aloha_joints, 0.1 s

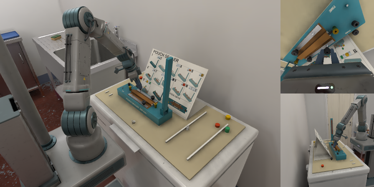R joints -50 29 -22 113 -13 33 78, 508 204 113, 26 -19 -95, 59 81 0, 21. Torso joints 552. Base. Camera -73 -601 764, 48 66 -58, 78 -62 -6
[-0.872, 0.512, -0.382, 1.972, -0.225, 0.572, 1.362, 0.19, 0.552, 0.000, 0.000, 0.000]

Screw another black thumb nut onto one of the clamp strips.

[-0.875, 0.515, -0.385, 1.977, -0.229, 0.562, 1.364, 0.13, 0.552, 0.000, 0.000, 0.000]
